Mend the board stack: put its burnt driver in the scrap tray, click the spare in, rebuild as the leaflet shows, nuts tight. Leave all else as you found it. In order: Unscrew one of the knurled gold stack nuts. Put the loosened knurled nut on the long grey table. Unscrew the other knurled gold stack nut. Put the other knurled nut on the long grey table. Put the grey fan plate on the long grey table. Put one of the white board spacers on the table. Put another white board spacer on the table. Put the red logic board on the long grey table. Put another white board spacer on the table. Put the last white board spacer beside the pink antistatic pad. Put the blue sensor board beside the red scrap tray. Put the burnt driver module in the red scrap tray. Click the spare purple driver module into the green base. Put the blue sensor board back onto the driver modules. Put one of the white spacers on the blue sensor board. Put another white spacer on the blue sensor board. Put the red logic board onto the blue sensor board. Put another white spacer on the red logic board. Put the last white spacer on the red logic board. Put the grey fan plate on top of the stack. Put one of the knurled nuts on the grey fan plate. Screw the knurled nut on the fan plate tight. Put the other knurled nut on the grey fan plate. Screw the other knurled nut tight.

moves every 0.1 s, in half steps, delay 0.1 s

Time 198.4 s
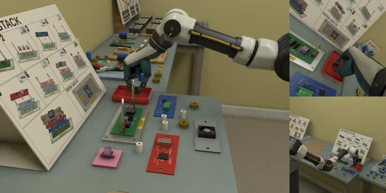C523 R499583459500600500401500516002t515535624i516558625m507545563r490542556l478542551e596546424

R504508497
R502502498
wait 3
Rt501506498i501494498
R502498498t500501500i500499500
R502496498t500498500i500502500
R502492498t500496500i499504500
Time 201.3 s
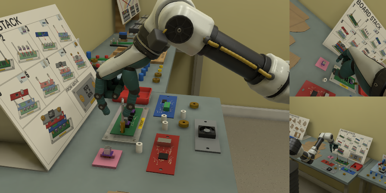C523 R489568387500600500401500515014t515527624i515568626m506543574r490540566l478539559e587547375

R487542484
R495514495
hold
hold
R502510498
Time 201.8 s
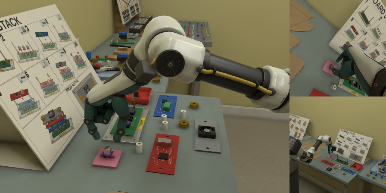C523 R486577381500600500401500515014t515527624i515568626m506543574r490540566l478539559e587546372

R502522500
R504530499
R502524500
R502520498
R502510500
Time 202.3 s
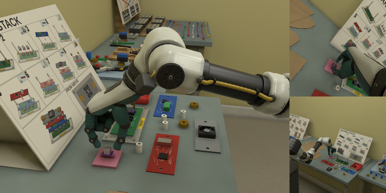C523 R486583381500600500401500515014t515527624i515568626m506543574r490540566l478539559e588548373

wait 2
R502496498
hold
Rt500505500i501494500
hold
Rt500505500i501494500
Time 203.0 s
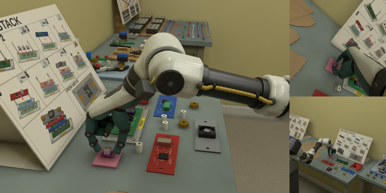C523 R486585382500600500401500515013t515527624i515567626m506543574r490540566l478539559e588548373

Rt500505500i500494500
Rt500504500i500494500
Rt499504500i500494500
Rt500501499i500497499
Rt500506498i501493497m500500499r500500499
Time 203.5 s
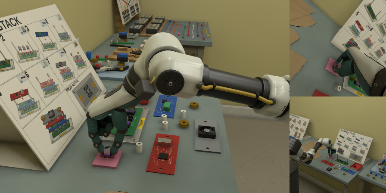C523 R486585381500600500401500515003t515533625i516559626m506543575r490540566l478539559e588548373

Rt501511496i502489495m500500497r500500497l501500497
Rt501514495i502487495
Rt502514496i502488496m500500497r500500497
R502494498m500500497r500500497l501501498
R502488498m500500497l501501498
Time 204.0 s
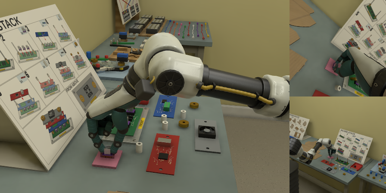C523 R486585381500600500401500515001t515534624i516557625m506543572r490540563l479539556e588548373

R502480498m500500497r500500497l501501498
R506472501m500500497r500500497l500500498
R524464507
R544458517m500500497r500501497l500500498
R559458537
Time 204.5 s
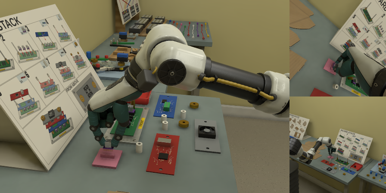C523 R487580382500600500401500515001t515535624i516558626m506544567r490540559l479540553e589549373

R565460556m500500497l500501498
R562468573
R556474582m500501498r499501499
R543484589500502498500
R527490592
